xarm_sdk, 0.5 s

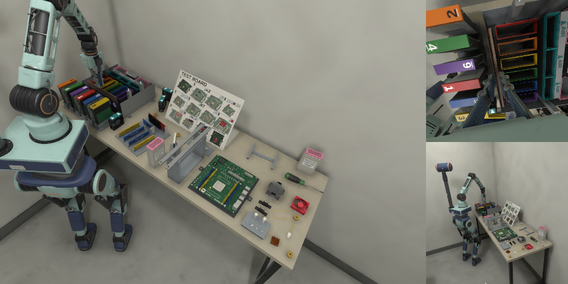R 513 -16 171, 2 1 -100, 88 -48 1, 14. Base. Camera -658 -559 1009, 68 -8 -73, -1 -99 11
arm.set_servo_cartesian([513.2, -15.9, 171.3, 179.4, -0.8, 61.3])
arm.set_gripper_position(86)
base.move(0.0, 0.0, 0.0)

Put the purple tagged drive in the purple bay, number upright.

arm.set_servo_cartesian([488.8, 25.6, 245.8, 179.6, -0.4, 107.7])
arm.set_gripper_position(268)
base.move(-0.1, -0.1, 0.0)
